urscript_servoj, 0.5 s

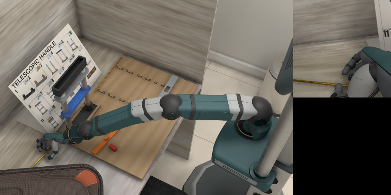R joints -37 76 43 2 63, 733 548 13, 12 76 -64, 99 -15 0, 13, tips 18 27 106, 17 67 108, 6 44 74. Torso joints 493. Base. Camera -82 989 1456, 34 -51 -79, -83 -56 1
servoj([-0.6403, 1.3259, 0.7500, 0.0274, 1.1073])
rq_move(220)
set_thumb([0.018, 0.027, 0.106])
set_index([0.017, 0.067, 0.108])
set_middle([0.006, 0.044, 0.074])
set_torso([0.493])
set_base([0.000, 0.000, 0.0000])

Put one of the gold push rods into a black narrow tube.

servoj([-0.6406, 1.3648, 0.7106, 0.0373, 1.1077])
rq_move(233)
set_thumb([0.018, 0.030, 0.105])
set_index([0.018, 0.063, 0.106])
set_middle([0.006, 0.044, 0.072])
set_base([0.000, 0.000, 0.0003])
